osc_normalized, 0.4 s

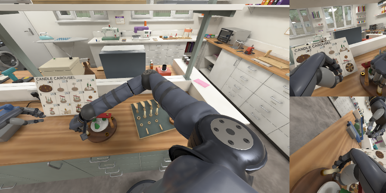R 575 23 96, 23 -11 -97, 54 84 4, 5, tips 15 35 125, 25 56 127, 6 55 125, -10 43 56, -22 42 51. L 685 152 212, -9 -62 -78, -69 60 -40, 5, tips 15 -37 125, 21 -57 126, 4 -57 126, -12 -57 122, -28 -60 109. Base. Head -41 43. Camera 113 -55 636, 55 -48 -68, -66 -75 0

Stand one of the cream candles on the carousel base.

[0.001, 0.000, -0.062, 0.000, 0.000, 0.000, 1.00, 0.000, 0.000, 0.000, 0.000, 0.000, 0.000, 0.000, 0.000, 0.000, 0.000, 0.000, 0.000, 0.000, 0.000, 0.000, 0.000, 0.000, 0.000, 0.000, 0.000, 0.000, 0.89, 0.000, 0.000, 0.000, 0.000, 0.000, 0.000, 0.000, 0.000, 0.000, 0.000, 0.000, 0.000, 0.000, 0.000, 0.000, 0.000, 0.000, 0.000, 0.000, 0.000]
